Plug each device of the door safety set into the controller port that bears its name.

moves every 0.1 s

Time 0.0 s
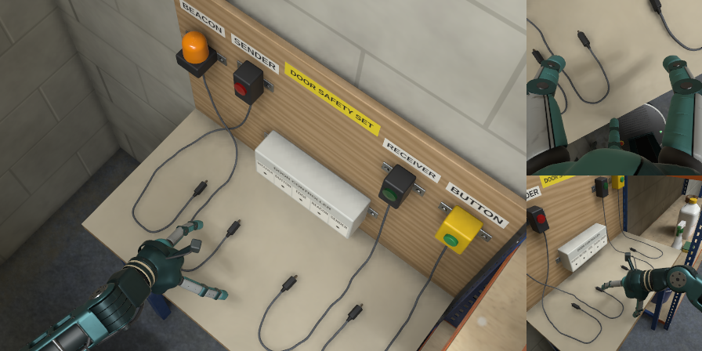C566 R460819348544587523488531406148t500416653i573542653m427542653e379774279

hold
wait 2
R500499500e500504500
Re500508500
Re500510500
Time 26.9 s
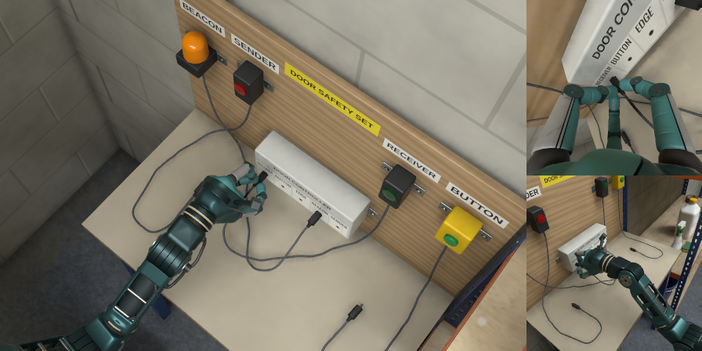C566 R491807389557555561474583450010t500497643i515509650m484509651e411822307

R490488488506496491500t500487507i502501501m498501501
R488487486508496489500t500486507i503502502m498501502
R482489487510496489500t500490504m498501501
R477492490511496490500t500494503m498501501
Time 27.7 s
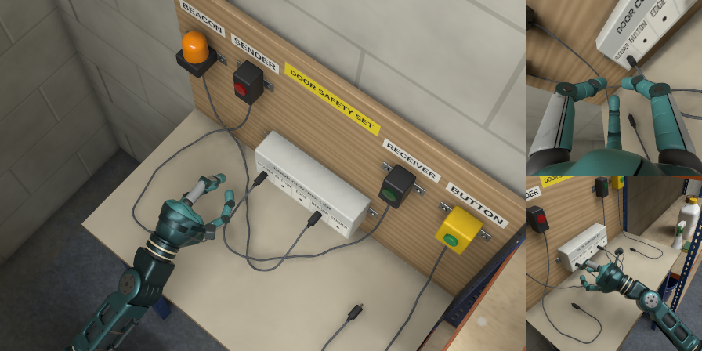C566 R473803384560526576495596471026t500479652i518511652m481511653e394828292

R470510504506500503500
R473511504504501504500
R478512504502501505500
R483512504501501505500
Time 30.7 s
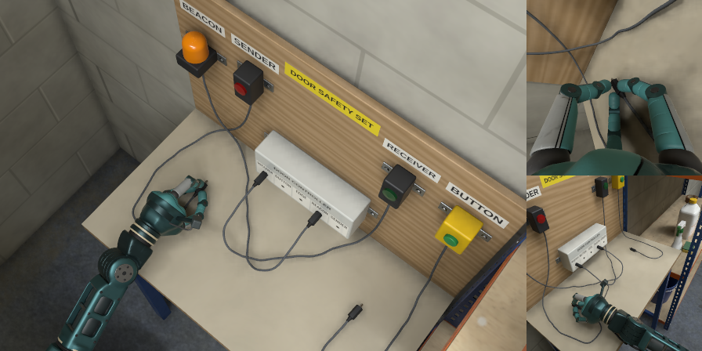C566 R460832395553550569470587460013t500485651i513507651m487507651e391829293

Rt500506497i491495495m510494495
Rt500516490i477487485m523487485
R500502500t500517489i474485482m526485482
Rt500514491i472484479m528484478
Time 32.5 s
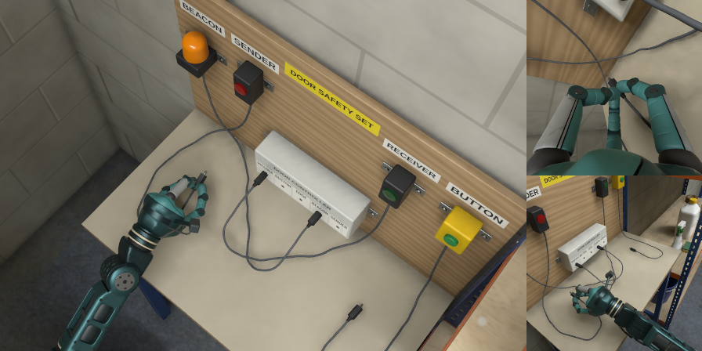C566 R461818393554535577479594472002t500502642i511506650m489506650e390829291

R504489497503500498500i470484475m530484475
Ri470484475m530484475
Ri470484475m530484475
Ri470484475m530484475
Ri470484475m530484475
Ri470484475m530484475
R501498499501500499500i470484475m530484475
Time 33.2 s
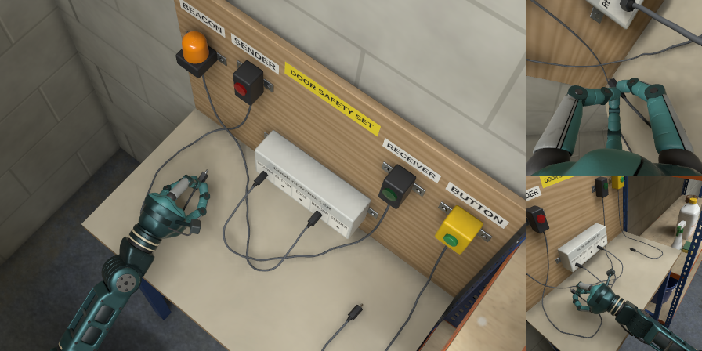C566 R462816392554533577480594474002t500502642i511506650m489506650e390829291

R506489495503500497500i470484475m530484475
R513481490505500496500i470484475m530484475
R520479484505501495500i470484475m530484475
R526482480503501495500i470484475m530484475
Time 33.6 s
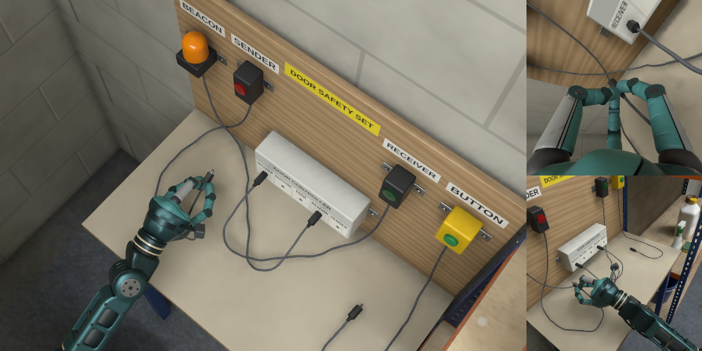C566 R467810389556525579485597479002t500502642i511506650m489506650e391829291

R532485476501501495500i470484475m530484475
R538488472499502496500i470484475m530484475
R543491469498503497500i470484475m530484475
R545494468496504499500i470484475m530484475
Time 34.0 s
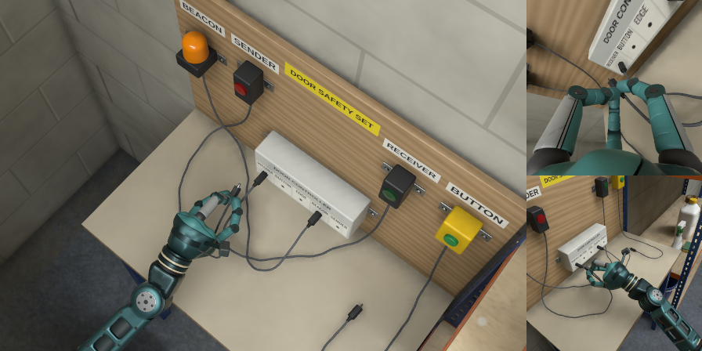C566 R482805378559522577490597479002t500502642i511506650m489506650e395828291

R545495468495504500500i470484475m530484475
R544495468494503502500i470484475m530484475
R545496469492503504500i470484475m530484475
R546497471491503506500i470484475m530484475
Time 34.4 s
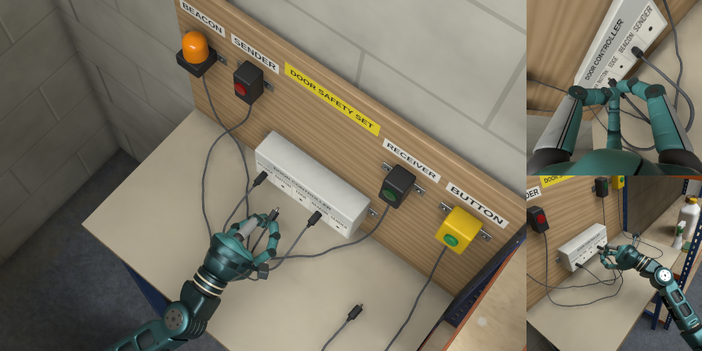C566 R500803365562530572487595471002t500502642i511506650m489506650e406826293

R544500476491503508500i470484475m530484475
R540503482492503509500i470484475m530484475
R532506489493502510500i470484475m530484475
R526508495494501510500i470484475m530484475
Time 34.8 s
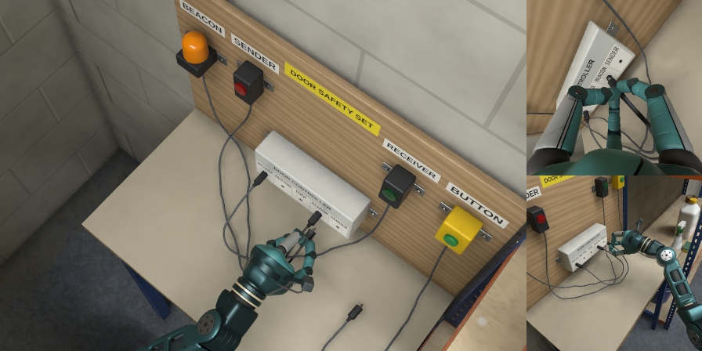C566 R516804357560545566475589461002t500502642i511506650m489506650e420821294

R521508500495501510500i470484475m530484475
R517508503495500509500i470484475m530484475
R512507503496500507500i470484475m530484475
R507505502498500504500i470484475m530484475
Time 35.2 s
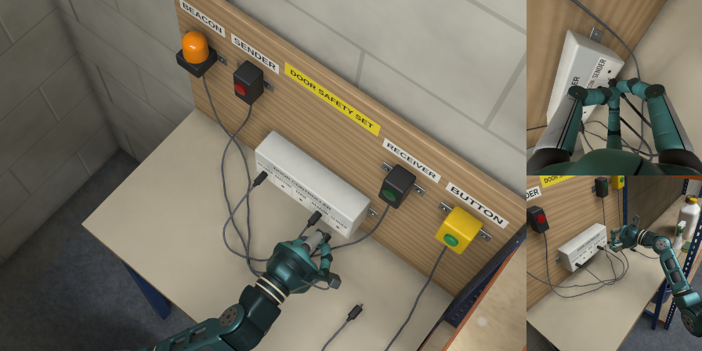C566 R524808357553557563464582456002t500502642i511506650m489506650e428816296

R503502501499500502500i470484475m530484475
Ri470484475m530484475
R500500500i470484475m530484475
Ri470484475m530484475
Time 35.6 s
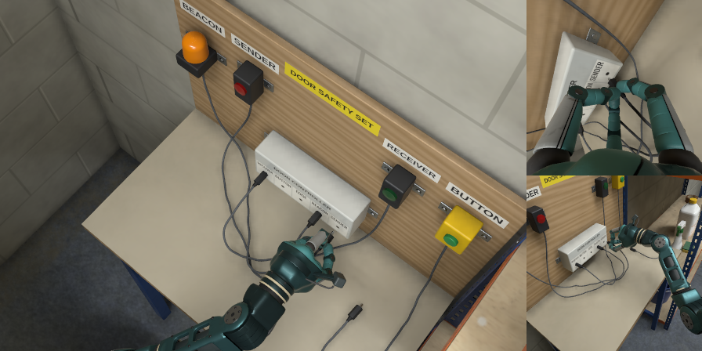C566 R524809357552558562463581455002t500502642i511506650m489506650e430816296

Ri470484475m530484475
Ri470484475m530484475
Ri470484475m530484475
Ri470484475m530484475
Ri470484475m530484475
R501500502498500502500i470484475m530484475
R504502505496500504500i470484475m530484475
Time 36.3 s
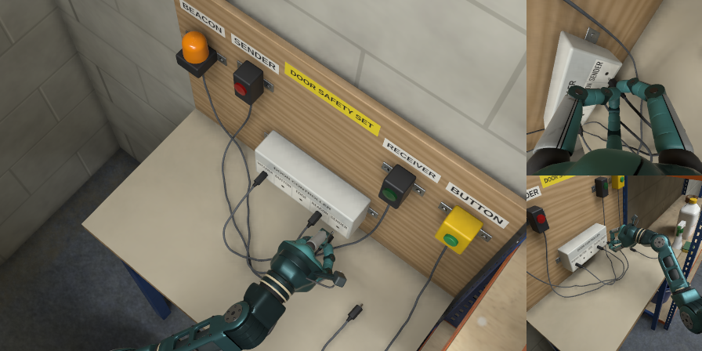C566 R525809357551560561461580454002t500502642i511506650m489506650e430815297

R505501507495500504500i470484475m530484475
R505501506i470484475m530484475
R504500505i470484475m530484475
R503500504i470484475m530484475
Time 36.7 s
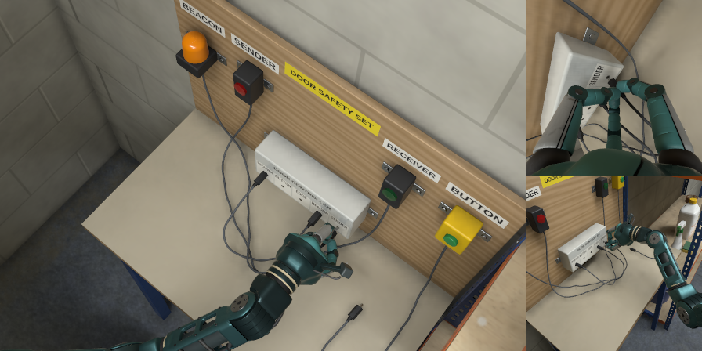C566 R526809360550564559459577451002t500502642i511506650m489506650e433813299

R503499504i470484475m530484475
R504499505i470484475m530484475
R504499506i470484475m530484475
R505498507i470484475m530484475
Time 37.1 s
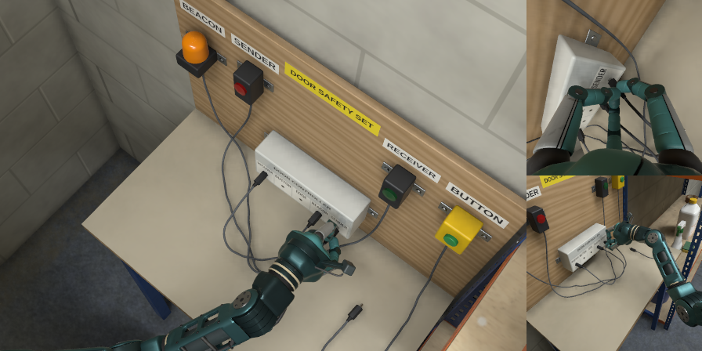C566 R527809361550564559459577451002t500502642i511506650m489506650e434812300

R505499507i470484476
R506499508i470484476
R506500508i470484475
Ri470484475
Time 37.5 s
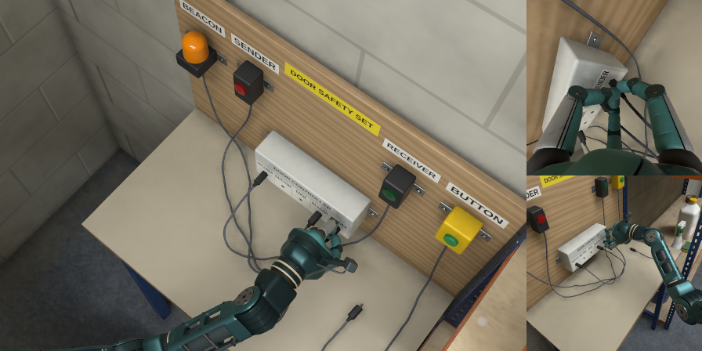C566 R528809362549564558459576450002t500502642i511506650m489506650e435811300

R504500506i470484475
Ri471483476
hold
R503499504
R502499503
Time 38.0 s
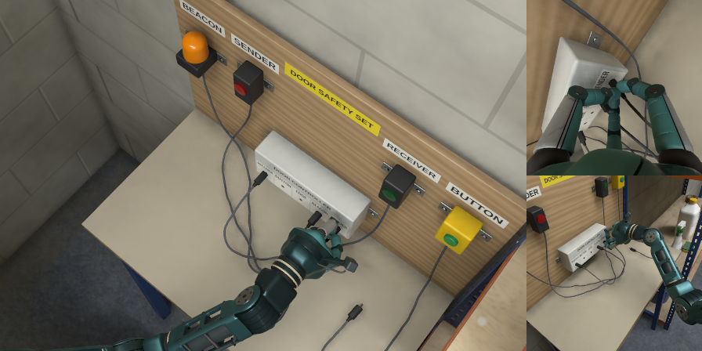C566 R528809362549565558459576450002t500502642i511506650m489506650e435811300

R501499502
R499500500
R499500499
hold
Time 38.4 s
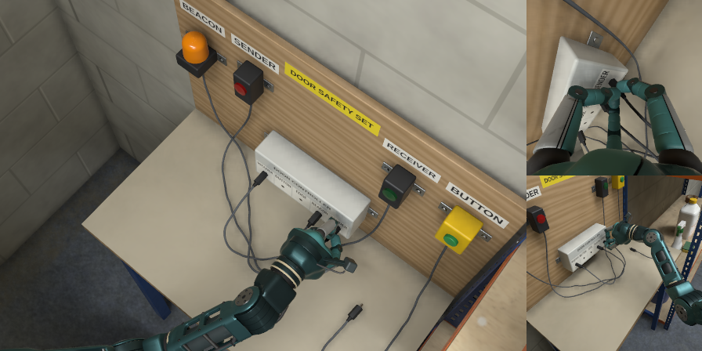C566 R528809362550564559459577451002t500502642i511506650m489506650e435812300

hold
hold
R499499500
R499499499
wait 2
Rt500502499i484491490m516491490
Rt500500499i499500500m501500500
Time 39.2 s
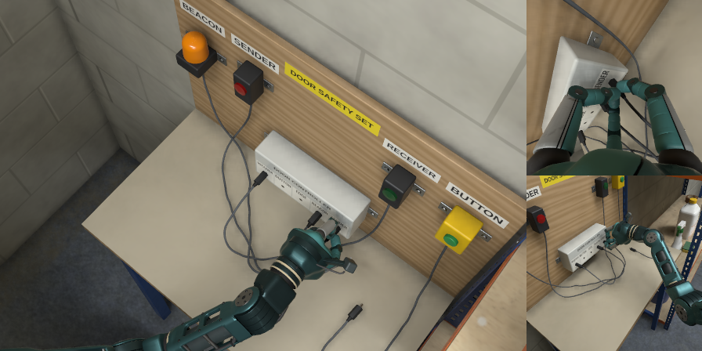C566 R528809362550564559459577451002t500502642i511507650m489506650e434812300

Rt500499500i501500500m499500500
Rt500498500i501501500m499501500
Rt500497500i502501499m499501499
Rt500498500
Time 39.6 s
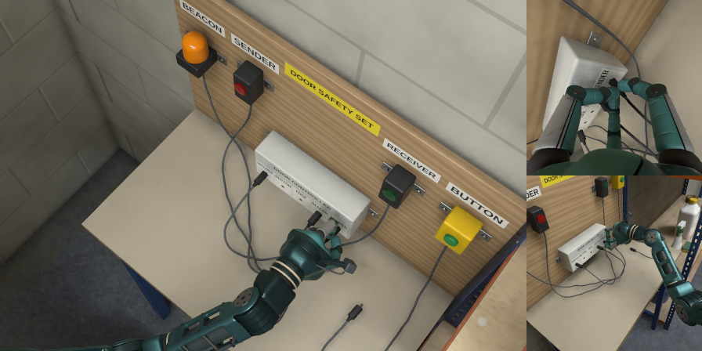C566 R528809362550564559459577451004t500499642i513508650m487508650e434812300

hold
hold
R498498498501500499500t500499500m499501500
R494494493501500497500
R490489488502500494500t500493504i502501501m498501501
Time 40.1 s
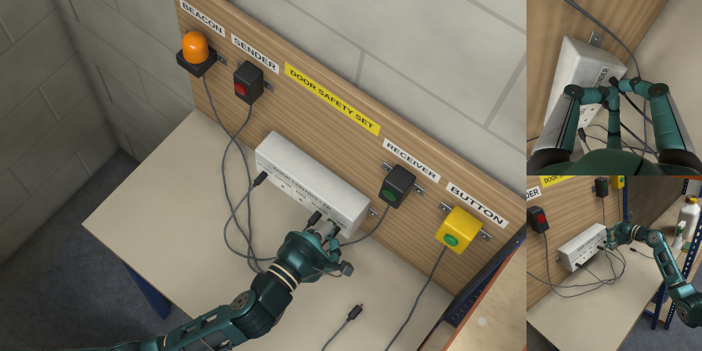C566 R527807360551562559461579452007t500498642i514508650m486508650e433813299

R486485484502499491500t500487508i503502502m497502502
R487484476503500490500t500486508i504502502m496502502
R492488465503501490500t500489505
R500496456502502492500t500493503i502501501
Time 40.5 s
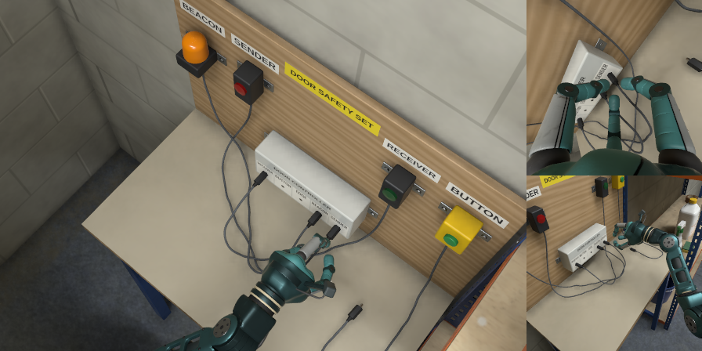C566 R522802349560552561472585455023t500482651i518510652m482510652e427817294

R507505451501504495500t500495502
R512513452501504498500m499501500
R515520455501504501500
R516527461502503503500
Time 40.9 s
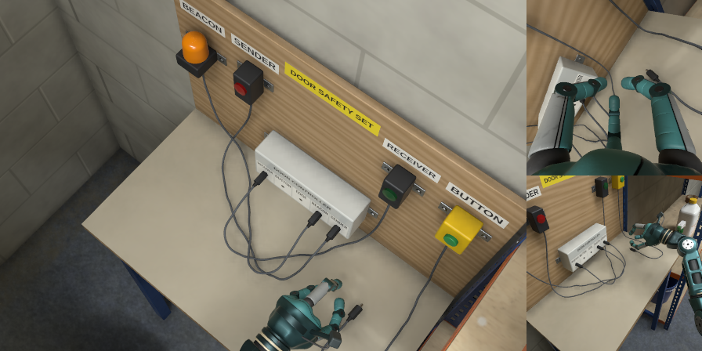C566 R527807329564550559472586458026t500479652i518511652m481511652e425819286

R516534469502502505500
R514536480502501506500
R511532489502500507500
R508523495502499505500
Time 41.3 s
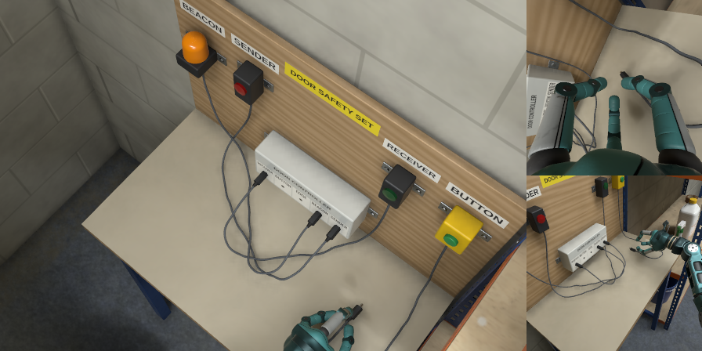C566 R533821322560553560464585461027t500479652i518511652m481511652e426819282

R504514499501499503500
R501507500500500502500
hold
hold
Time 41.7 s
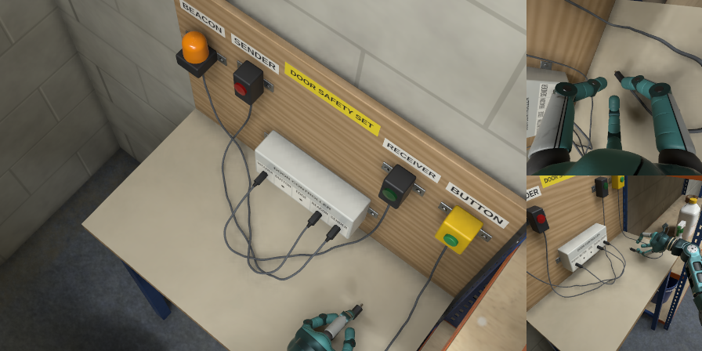C566 R533824322558554561462584461027t500478652i518511652m481511652e428818282

hold
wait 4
R501500501
hold
hold
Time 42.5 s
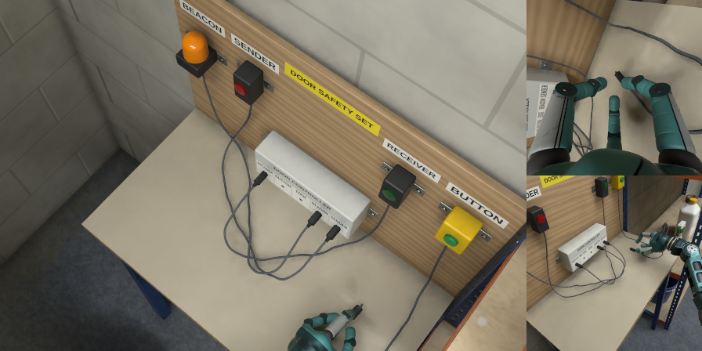C566 R533824322558554561462584461027t500478652i518511652m481511652e428818282

hold
R505505506
R510510512500499499500
R513514514
R512515511
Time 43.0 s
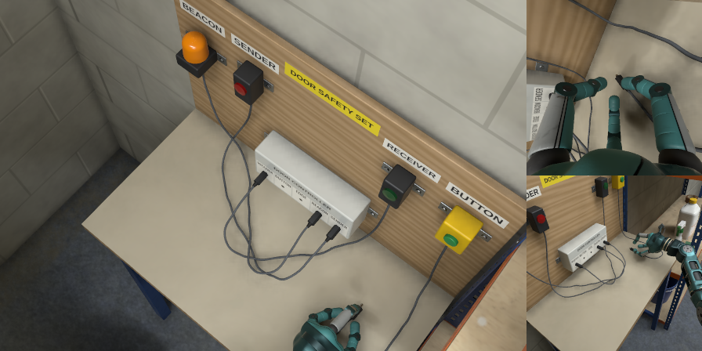C566 R537827325558553561463585461027t500478652i518511652m481511652e431816283

R508513508
R504510505t500502500i498499500m502499500
R502506502t500503499i496498499m504498499
R501504500t500510496i487492494m513492494
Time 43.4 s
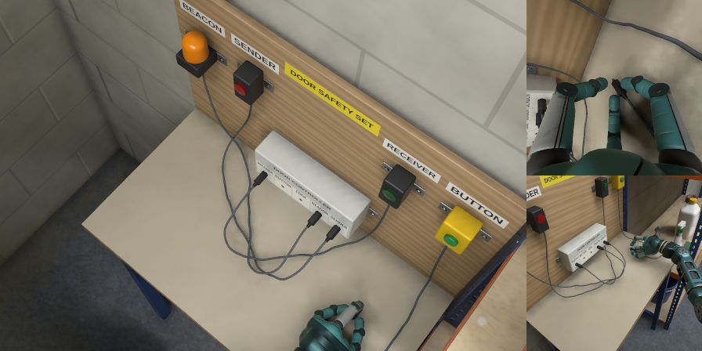C566 R539831328558553561463585461023t500480652i517510652m483510652e433815284

R500504500t500504500i497498500m503498500
R500504500i502501502m498501502
Rt500500502i504503502m495503502
Rt500506497i490494495m510494495
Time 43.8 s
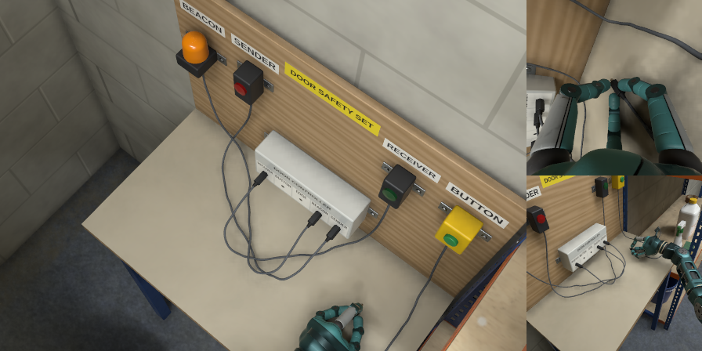C566 R539832328559553561464585461016t500485652i514508652m485509652e433815284

Rt500517490i477486484m523487485
R500502500t500517489i474485481m526485482
Rt500513491i472484478m528484479
Rt500508494i469482474m530483475
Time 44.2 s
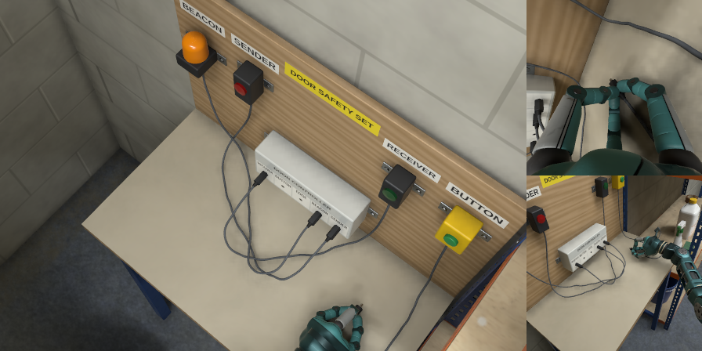C566 R539832328558553561464585461002t500500643i512507650m488507650e433815284

Rt500506496m530483475
Rt500505497
hold
hold
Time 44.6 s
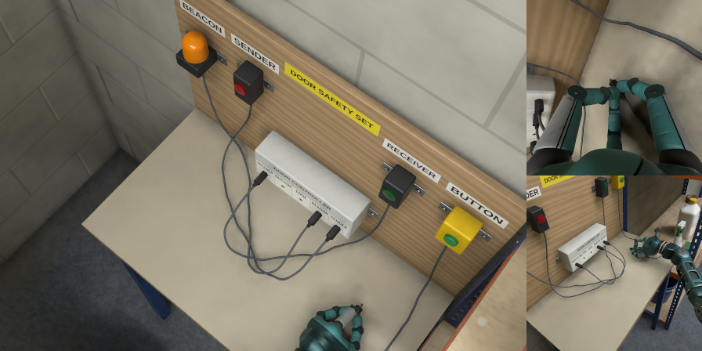C566 R539832328558553561464585461001t500501643i511507650m488507650e433815284

R498489500499500498500
R497477500497501496500
R495466501497501494500t500506496i470484475m529484476
R492462504497501494500m529484476
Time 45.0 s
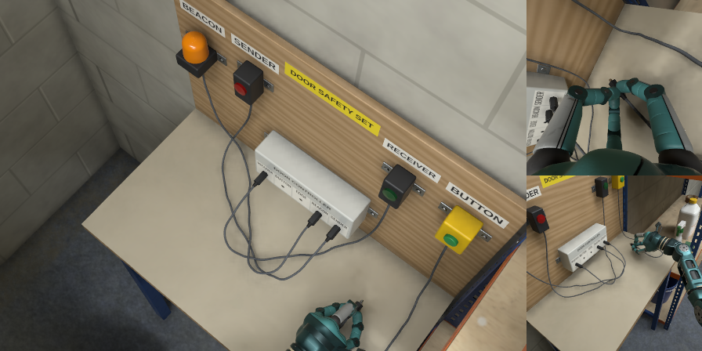C566 R538823328562552559468585459001t500501642i511506650m489506650e431816285

R486458510497500493500m529484476
R480457518497500493500t500505496m529484476
R471465527497500496500m529484476
R465476536498499499500m529484476
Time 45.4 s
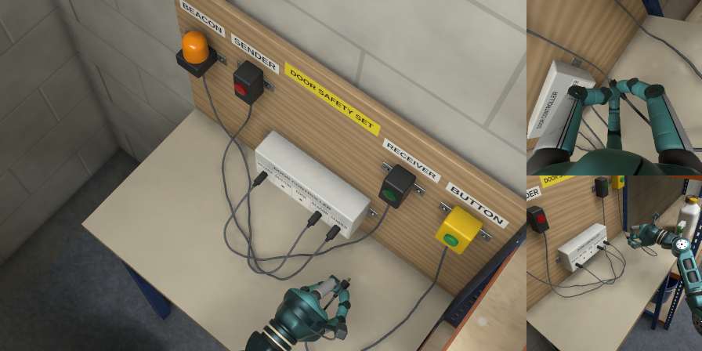C566 R529807336566550556474585455001t500501642i511506650m489506650e426818288

R461485540499497501500m529484476
R460490541500497502500m529484476
R460494541501497503500m529484476
R461495542501497504500m529484476
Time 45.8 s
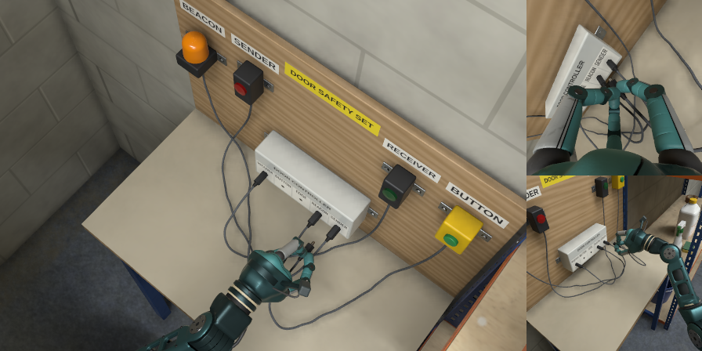C566 R512804353562552559473585454001t500501642i511506650m489506650e418822293

R463497543501497505500m529484476
R465499544502497505500m529484476
R473504541501497506500m529484476
R481508536500498507500m529484476
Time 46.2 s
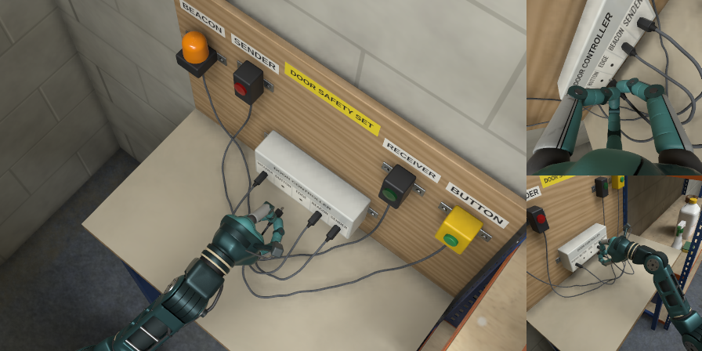C566 R499804370556556561468583454001t500501642i511506650m489506650e414823299

R491511530500499508500m529484476
R497512525499500507500m529484476
R501510517499500505500m529484476
R501506509499500503500m529484476
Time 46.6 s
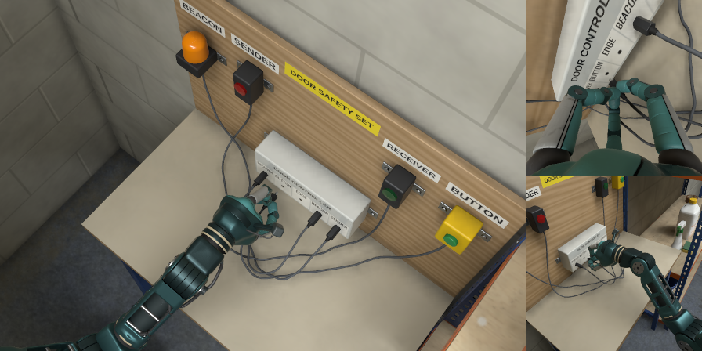C566 R498809379551561561461579453001t500501642i511506650m489506650e415821304

R501502503m529484476
Rm529484476
Rm529484476
Rm529484476
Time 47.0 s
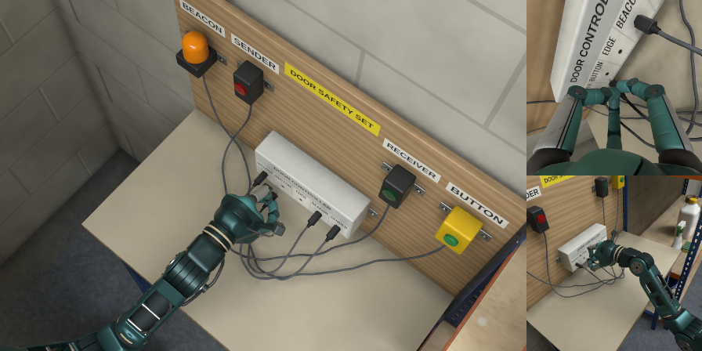C566 R498809380550561561461579453001t500501642i511506650m489506650e415821304

Rm529484476
Rm529484476
Rm529484476
Rm529484476
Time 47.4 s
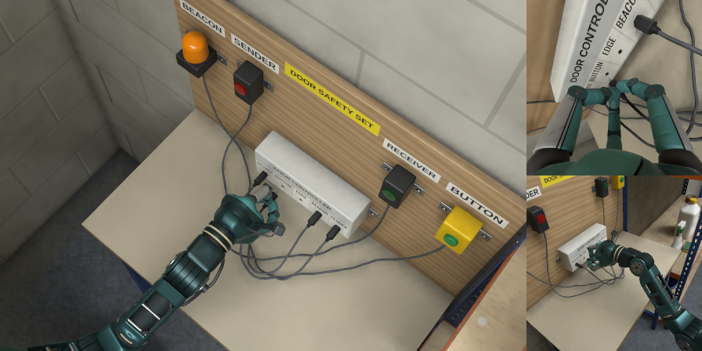C566 R498809380550561561461579453001t500501642i511506650m489506650e415821304

R499500500500501500500m529484476
Rm529484476
Rm529484476
Rm529484476
Rm529484476
R502500502m529484476
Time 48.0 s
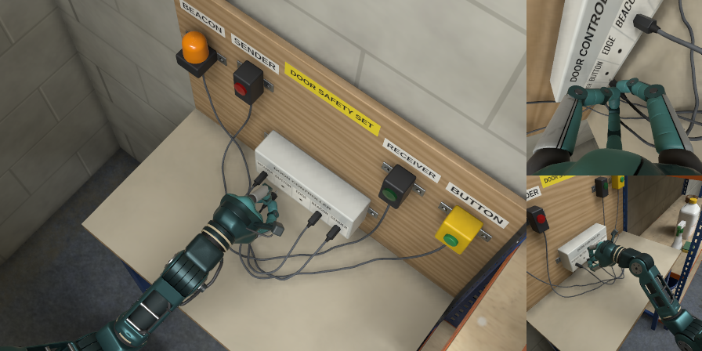C566 R498809380551561560461579453001t500501642i511506650m489506650e415821304

R504501504499500501500m529484476
R505502506m529484476
R505501506499501501500m529484476
R505501505m529484476
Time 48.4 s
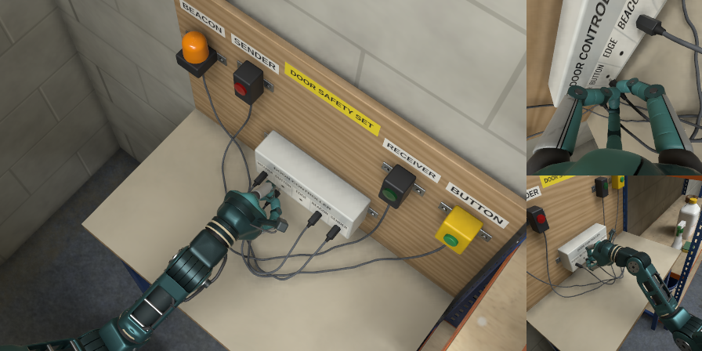C566 R500810382550563559460578452001t500501642i511506650m489506650e417820306

R504499504m529484476
R503500504m529484476
R504499505m529484476
R504499506m529484476
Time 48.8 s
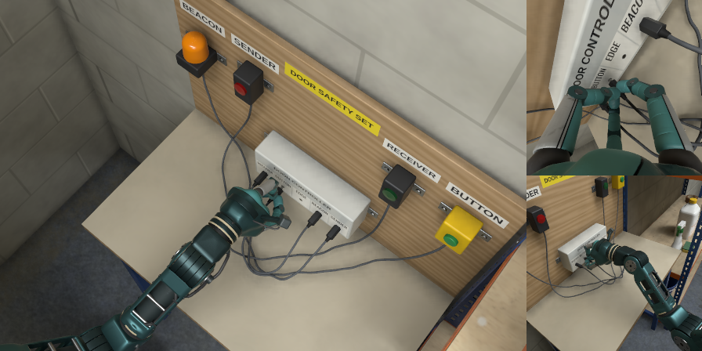C566 R501810383550563559459578452001t500501642i511506650m489506650e418819307

R505499507m529484476
R506499508m529484476
R507499509m529484476
Rm529484477
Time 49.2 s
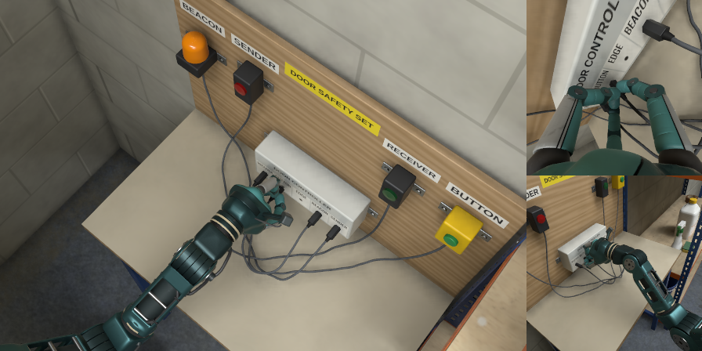C566 R502809384550564559459577452002t500502642i511506650m489507650e419818308

R506500508i471483476
hold
hold
hold
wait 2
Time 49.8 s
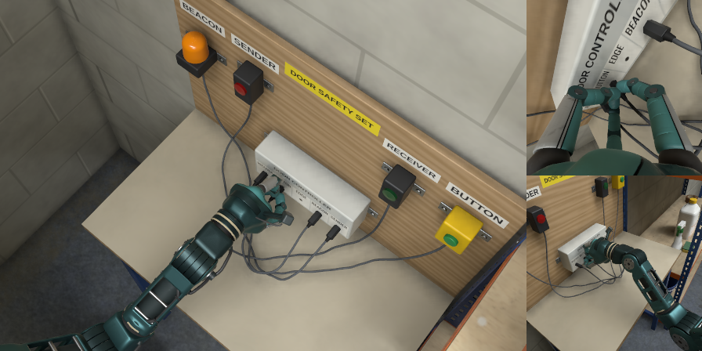C566 R502809384550564559458577452002t500502642i511506650m489507650e419818308

R506500509
R507500510
R508500511
Rm529483476
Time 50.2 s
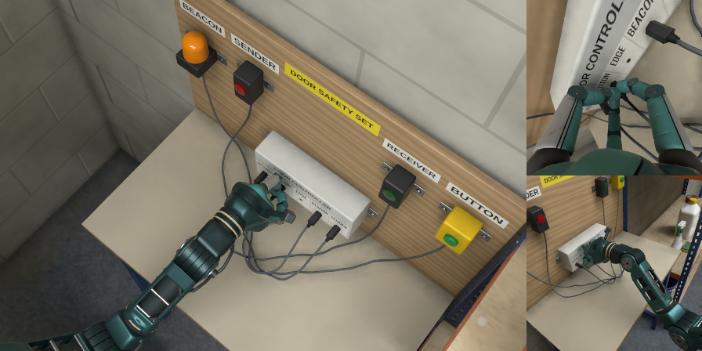C566 R503809385550564558458577451002t500502642i511506650m489507650e420818309

hold
R505498508
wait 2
R504498506
R502499504
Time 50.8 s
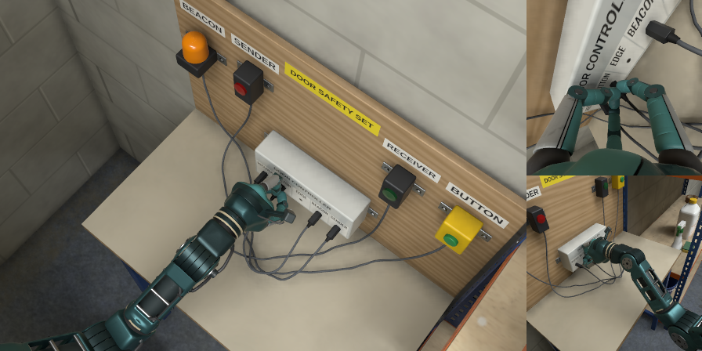C566 R503809385550564558458577451002t500502642i511506650m489507650e420818309

R500499501
R499499499
R498499499
hold
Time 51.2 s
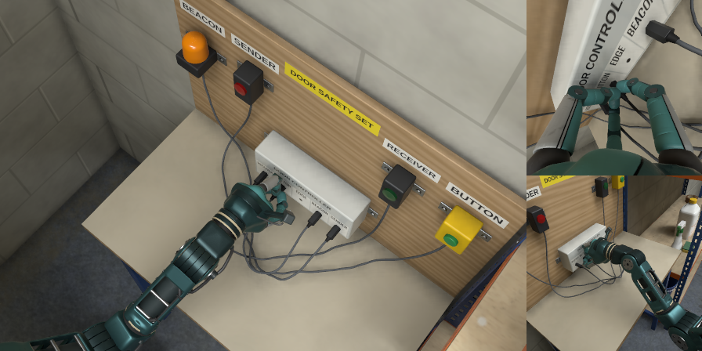C566 R503809385551563559459578452002t500502642i511506650m489506650e419818308

hold
Rt500504498i477487483m523487484
Rt500501499i491495495m508495495
Rt500499500i501500500m499500500
Rm499501500
Rt500498500i501501500m498501500
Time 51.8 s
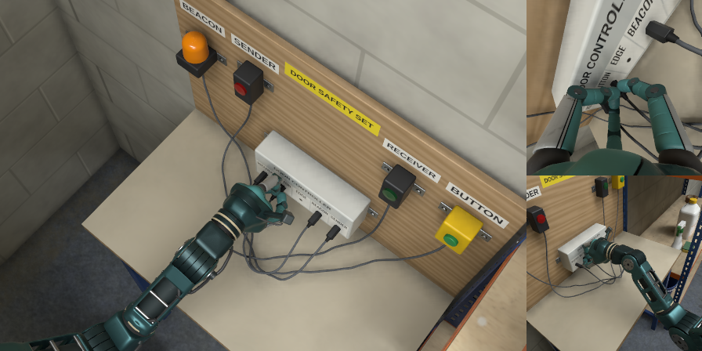C566 R502809385551563559459578452004t500501642i513507651m487507650e419818308

Rt500497501i501501500
Rt500498500
hold
R499500499t500499500i502501499m498501500
R496497496m499500500
R493492491502500499500t500498500i502501499m499501500
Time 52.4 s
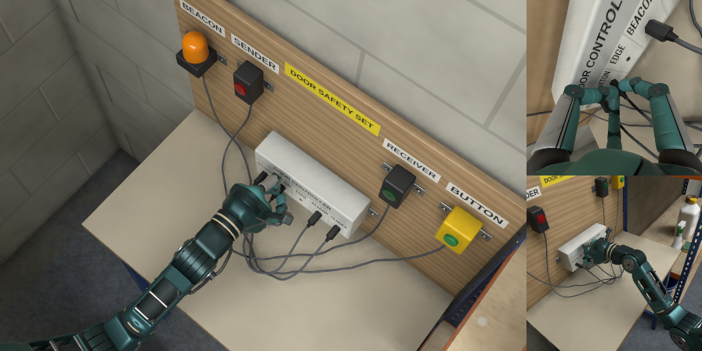C566 R502809384550563559459578452007t500498642i515509650m486508650e419819308

R489486485503499498500t500486506i507504501m494503501
R485481481504499497500t500484508i504503502m495503502
R480476476505500496500t500480507i508505502m491505501
R477473472505500496500t500489504i504502501m496503501
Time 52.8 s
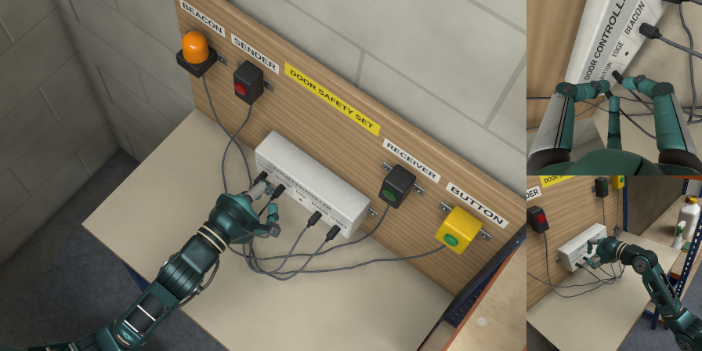C566 R496801377553557563463582456028t500481650i521512651m480512652e414822303

R475473470505500496500t500488503i507504501m492504501
R475474471504500497500t500494502i503502501m497502501
R478479475503500497500t500491501i507504501m493504501
R484484481502500497500t500497500i502501500m498501500
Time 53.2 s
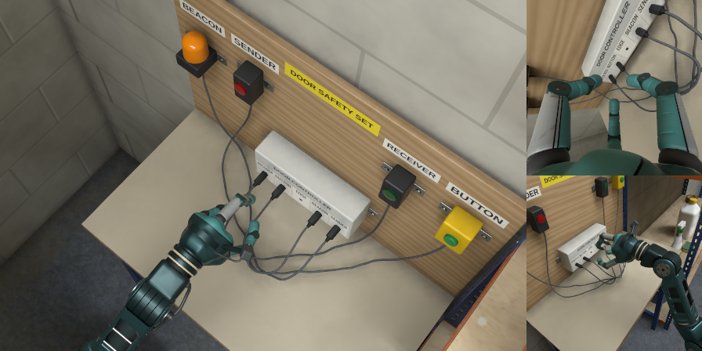C566 R486791365555551566467586461045t500469653i527515653m474515653e409825297

R490490488502500498500t500493500i506503500m494503500
R495494494t500490500i509505500m491505500
R498498498t500485500i513508500m487508500
R500499499t500484500i515509500m485509500
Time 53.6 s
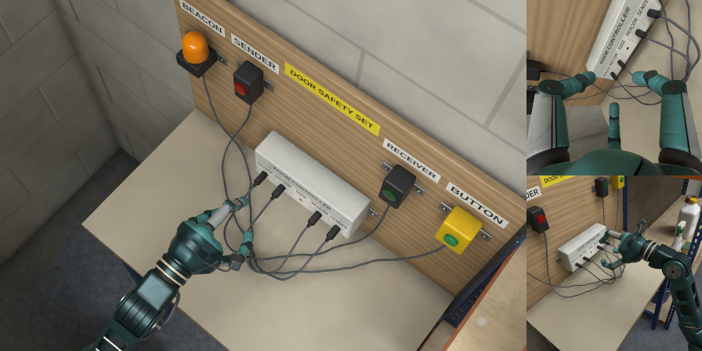C566 R483788362556549567469587463067t500457653i536521653m464521653e407825296

Rt500483500i516509500m484509500
Rt500487500i512507500m487507500
hold
hold
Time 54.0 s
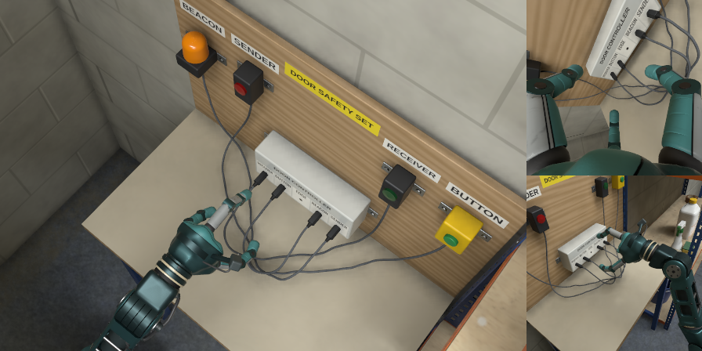C566 R483788362556549567469587463103t500440653i552530653m448530653e407825296

hold
hold
hold
hold
